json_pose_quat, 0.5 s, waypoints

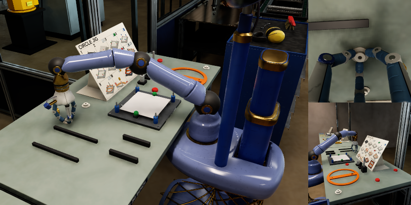R 603 280 16, 0 1 -100, 84 -54 0, 24, tips 0 -18 146, 19 10 147, -18 10 147. Base. Camera -185 1050 747, 36 -77 -53, -90 -43 0
{"arm": {"position": [0.603, 0.280, 0.016], "rotation": [0.002, -0.879, -0.478, -0.002], "gripper": 0.024, "thumb": [0.000, -0.018, 0.146], "index": [0.019, 0.010, 0.147], "middle": [-0.018, 0.010, 0.147]}, "base": [0.000, 0.000, 0.000]}

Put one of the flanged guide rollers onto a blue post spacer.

{"arm": {"position": [0.576, 0.267, 0.036], "rotation": [0.000, -0.881, -0.472, -0.002], "gripper": 0.010, "thumb": [0.000, -0.006, 0.140], "index": [0.000, 0.000, 0.138], "middle": [0.000, 0.000, 0.138]}}
